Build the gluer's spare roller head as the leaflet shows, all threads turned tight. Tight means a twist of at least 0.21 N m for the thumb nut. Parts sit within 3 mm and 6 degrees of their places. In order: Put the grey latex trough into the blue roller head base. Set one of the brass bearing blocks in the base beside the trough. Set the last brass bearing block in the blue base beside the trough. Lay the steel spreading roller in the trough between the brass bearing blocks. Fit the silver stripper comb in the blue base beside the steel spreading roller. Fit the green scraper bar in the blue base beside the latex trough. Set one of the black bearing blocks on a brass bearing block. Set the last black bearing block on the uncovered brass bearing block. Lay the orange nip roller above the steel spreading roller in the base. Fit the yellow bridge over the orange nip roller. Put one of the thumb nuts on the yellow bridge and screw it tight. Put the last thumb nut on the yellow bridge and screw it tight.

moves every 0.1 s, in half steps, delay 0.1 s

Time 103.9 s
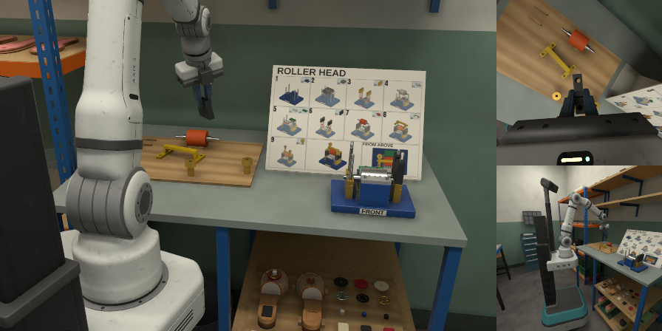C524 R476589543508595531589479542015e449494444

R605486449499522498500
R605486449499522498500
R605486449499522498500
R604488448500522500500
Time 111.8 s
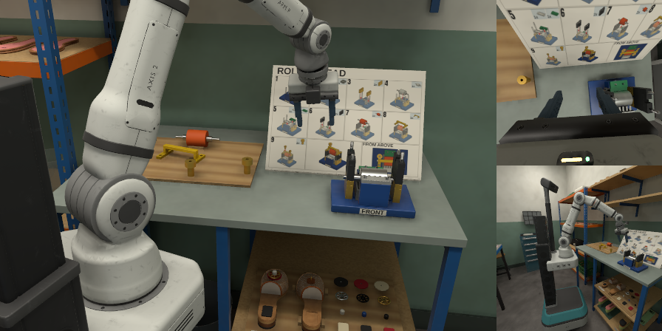C524 R536593521517594528598487482074e467497445

R414512572
R413510570501500502500
R411508571504500505500
R411508574505498506500
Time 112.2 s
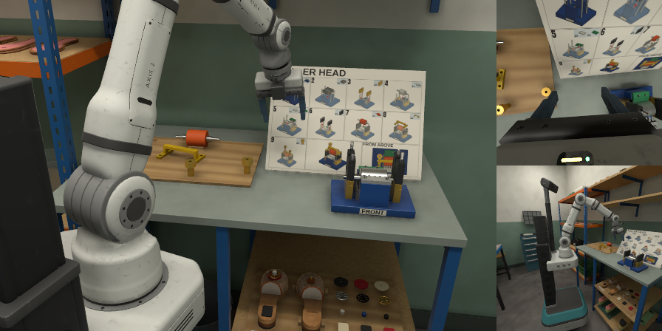C524 R518595536518594528597486482084e462498451

R412510573505498506500
R412510573505498506500
R411512571505498506500
R411514571503498508500
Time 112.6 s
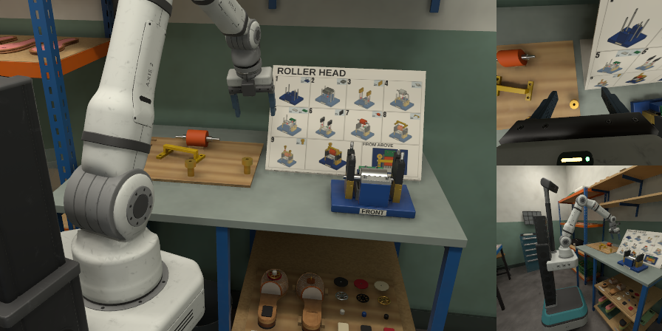C524 R500597552514594531598491483084e459500459

R412516573503498508500
R412518573
R413520570504498505500
R413522570502498506500
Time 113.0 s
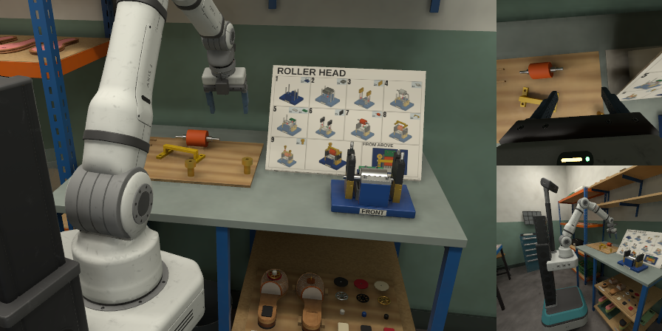C524 R484600565510594532598495483084e455504466

R414524569502498506500
R420528564502498506500
R436536552
R457538536
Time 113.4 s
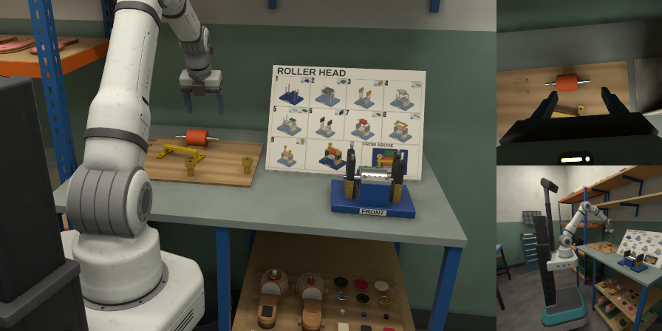C524 R467605580507594534599499485084e450510477

R478536517501500502500
R492524506
R500512500
hold
